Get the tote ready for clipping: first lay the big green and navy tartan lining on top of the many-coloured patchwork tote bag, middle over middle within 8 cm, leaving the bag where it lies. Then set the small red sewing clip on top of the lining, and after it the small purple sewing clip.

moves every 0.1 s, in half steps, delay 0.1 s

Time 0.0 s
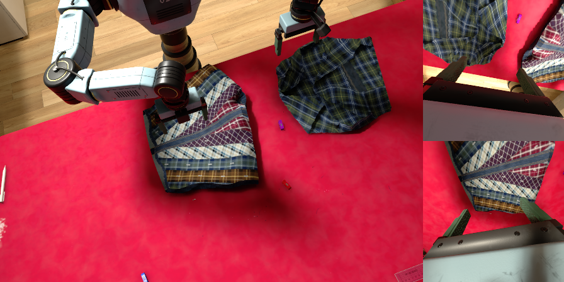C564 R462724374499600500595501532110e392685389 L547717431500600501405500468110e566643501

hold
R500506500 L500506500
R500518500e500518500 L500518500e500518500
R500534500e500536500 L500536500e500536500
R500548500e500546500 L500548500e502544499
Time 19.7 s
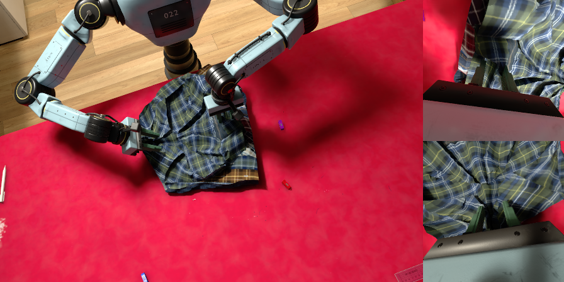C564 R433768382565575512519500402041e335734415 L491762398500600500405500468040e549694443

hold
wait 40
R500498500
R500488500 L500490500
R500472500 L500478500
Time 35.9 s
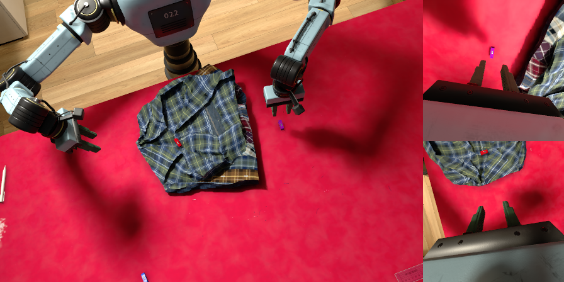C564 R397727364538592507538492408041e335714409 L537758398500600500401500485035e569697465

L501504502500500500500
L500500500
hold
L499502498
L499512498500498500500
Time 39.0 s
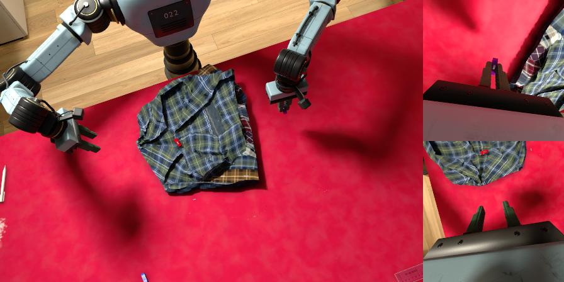C564 R396727364538592507538492408041e335714409 L537748398500600500403500475010e569692466

L500498500
hold
hold
L484500500
L466498499
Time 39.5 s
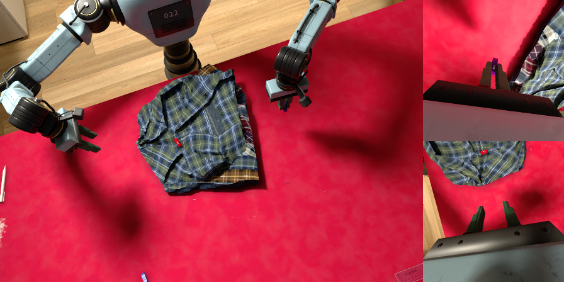C564 R397727364538592507538492408041e335714409 L537747398500600500403500475010e568692465

L438496499
L415494499
L400494500e463482458
L395494500
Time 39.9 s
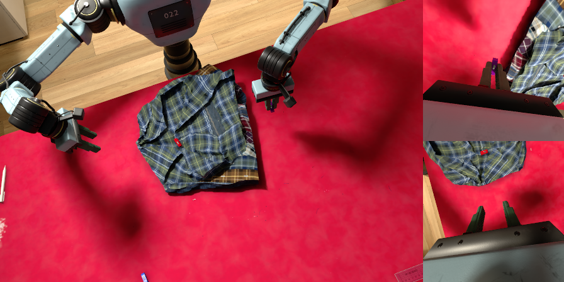C564 R396727364538592507538492408041e335714409 L522746397500600500403500475010e563690458

L393494498
L393496498
L396500499
L398504500500500500500
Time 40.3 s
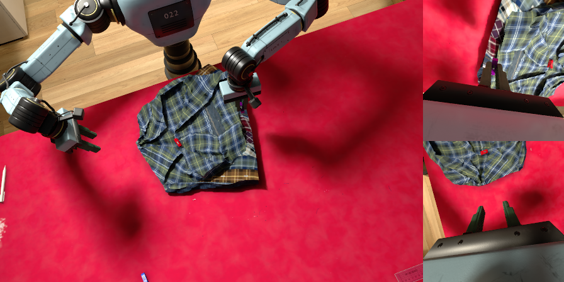C564 R397727364538592507538492408041e335714409 L498745397500600500403500475010e551688447

L401514498e435492454
L406528498
L425548499
L440568499
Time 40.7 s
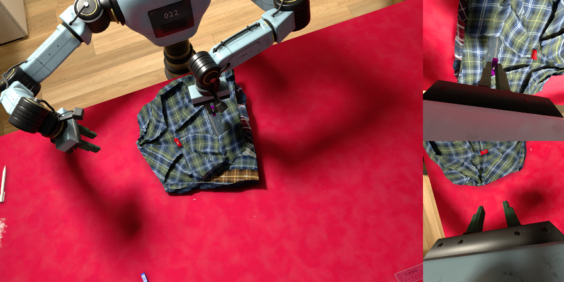C564 R396727364538592507538492408041e335714409 L476749397500600500403500475010e537689437

L455578498
L468582498
L482574499
L492558499
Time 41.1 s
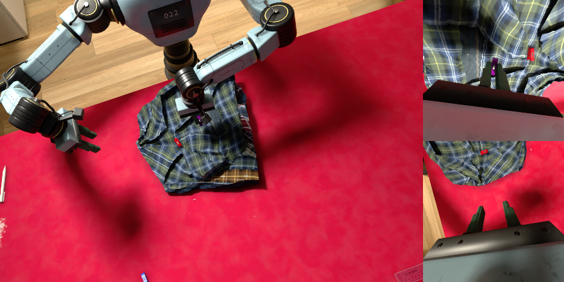C564 R396727364538592507538492408041e335714409 L468765397500600501403501475010e532697434

L496540498
L499522498500500500516e496504498
hold
hold
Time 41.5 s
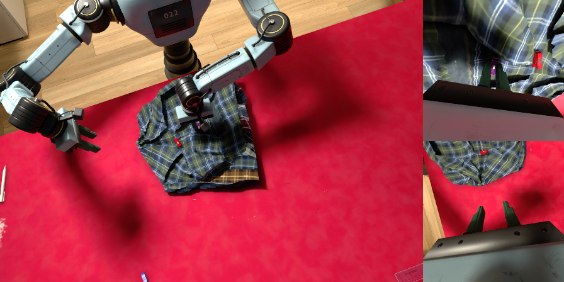C564 R397727364538592507538492408041e335714409 L467774397500600500403500475025e530701432

R500500500
L500500500
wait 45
L500498500
L501486502
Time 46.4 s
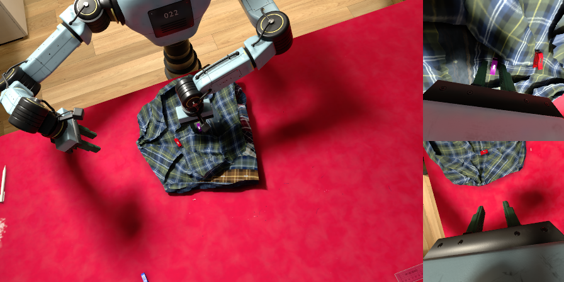C564 R397727364538592507538492408041e335714409 L467774397500600500403500475026e530701432

L501466502
L500438500
L503418500
L515406503
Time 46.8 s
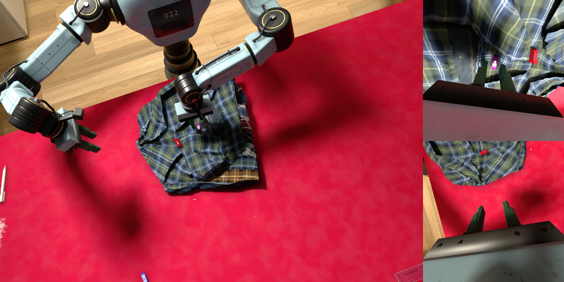C564 R396727364538592507538492408041e335714409 L467764397500600500403500475026e531695434

L530404509
L548410512e542448533
L562422517
L573428518
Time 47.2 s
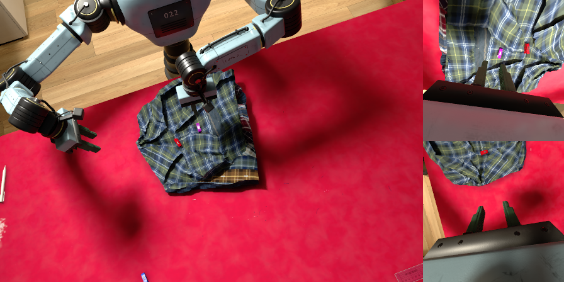C564 R396727364538592507538492408041e335714409 L475744399500600500403500475026e540684440

L579436519
L579440519
L572444516
L553460511
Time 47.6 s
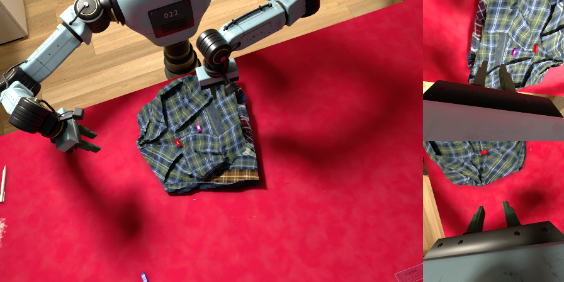C564 R397727364538592507538492408041e335714409 L492729403500600500403500475026e552680450

L532476508
L515488503
L506496501
hold
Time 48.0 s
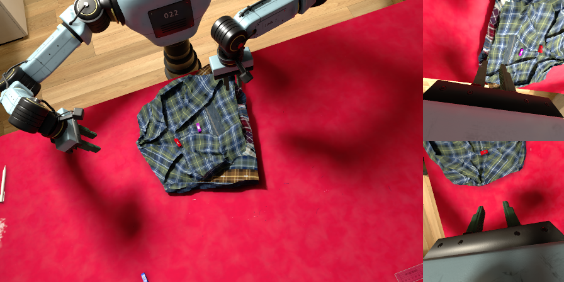C564 R397727364538592507538492408041e335714409 L499725404500600500403500475026e554679453

hold
hold
hold
hold
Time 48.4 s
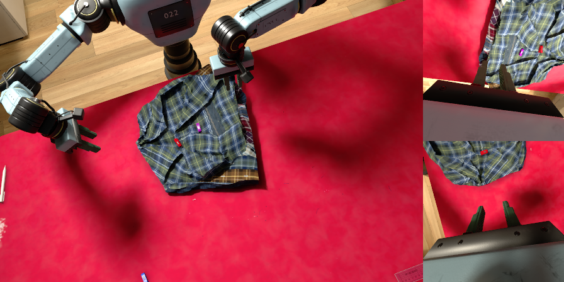C564 R397727364538592507538492408041e335714409 L499725404500600500403500475026e554679453

hold
hold
hold
hold
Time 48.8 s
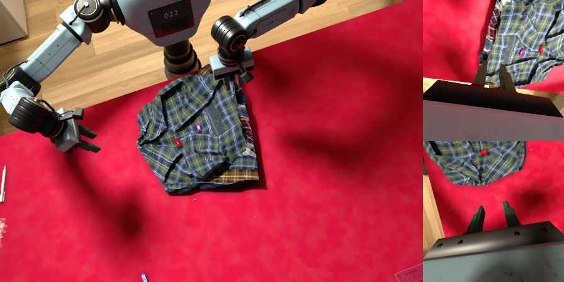C564 R397727364538592507538492408041e335714409 L499725404500600500403500475026e554679453

done
